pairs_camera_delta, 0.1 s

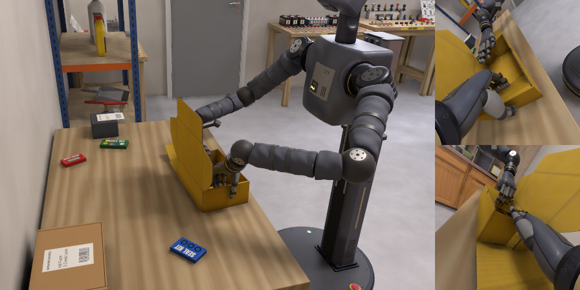R -65 86 1533, 11 99 -4, 3 -4 -100, 27, tips 52 105 74, 26 141 101, 5 154 102, -18 145 97, -40 123 85. L 32 150 1330, -4 89 44, 45 41 -79, 49, tips 15 -18 124, 21 -80 125, 4 -82 125, -12 -81 122, -28 -83 109. Base. Camera 778, 4 -89 -45

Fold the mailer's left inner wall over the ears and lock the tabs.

R: position x=+0 y=+9 z=+7 rotation rx=+1.0 ry=+1.1 rz=-1.6 grip=+1 thumb thumb_x=+0 thumb_y=-1 thumb_z=+0 index index_x=+1 index_y=+3 index_z=-4 middle middle_x=+0 middle_y=+0 middle_z=+0 ring ring_x=+0 ring_y=-1 ring_z=+0 little little_x=-1 little_y=-4 little_z=+4 | L: position x=+0 y=+12 z=+3 rotation rx=+0.0 ry=+0.4 rz=+0.2 grip=-13 thumb thumb_x=+1 thumb_y=-8 thumb_z=-1 index index_x=+0 index_y=+8 index_z=-1 middle middle_x=+0 middle_y=+5 middle_z=+0 ring ring_x=+0 ring_y=+6 ring_z=+0 little little_x=+0 little_y=+6 little_z=+0 | base forward=+0 left=+0 turn_left=+0.0
